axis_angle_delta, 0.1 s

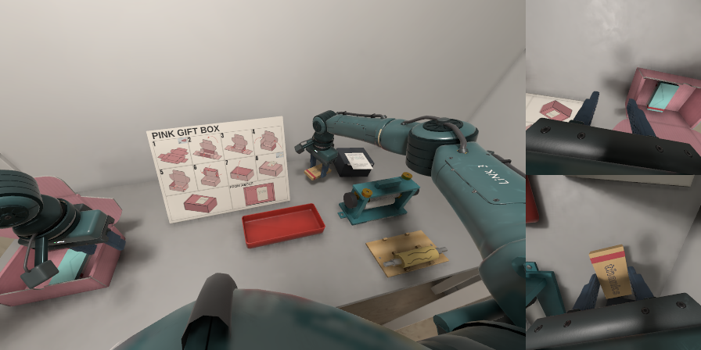R 613 -337 63, 5 -12 -99, 95 31 1, 49. L 375 284 153, 17 -1 -98, 4 100 -1, 50. Base. Head -11 43. Camera 111 -17 555, 72 -14 -68, -20 -98 0

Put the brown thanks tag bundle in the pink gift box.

right position: -0.2 0.4 4.7; rotation: 0.27 0.96 0.09 0.2; gripper: 4.5
left position: 0.0 0.0 0.0
base: 0.0 0.0 0.0
